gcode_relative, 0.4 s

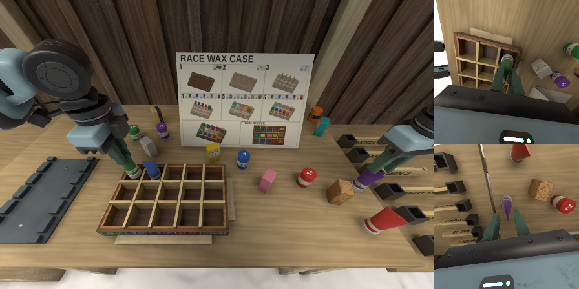R 436 -406 103, 1 0 -100, -12 99 0, 30. L 456 233 119, -2 0 -100, 100 0 -2, 13. Base. Head 0 47. Camera 215 0 423, 68 0 -73, 0 -100 0

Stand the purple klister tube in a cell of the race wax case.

T1 G91 G1 X-0.5 Y-0.1 Z-20.8 A0.0 B0.1 C-0.5 S10.5
T2 G91 G1 X0.2 Y-0.2 Z-28.6 A0.0 B0.1 C0.0 S9.3
